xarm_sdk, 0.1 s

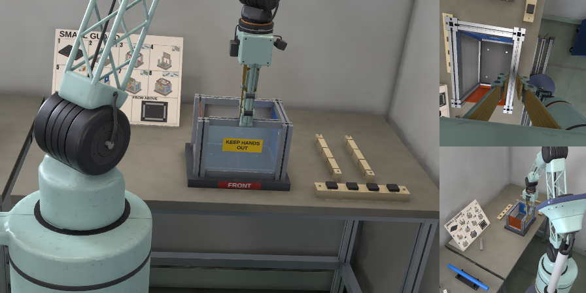R 443 -392 213, 0 -1 -100, -100 1 0, 19. Base. Camera -1125 -116 888, 89 -12 -44, -9 -99 9
arm.set_servo_cartesian([443.2, -392.2, 212.6, 179.9, -0.5, -90.3])
arm.set_gripper_position(91)
base.move(0.0, 0.0, 0.0)

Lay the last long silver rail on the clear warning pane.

arm.set_servo_cartesian([443.1, -392.3, 205.0, 179.9, -0.7, -90.3])
arm.set_gripper_position(0)
base.move(0.1, 0.2, 0.0)
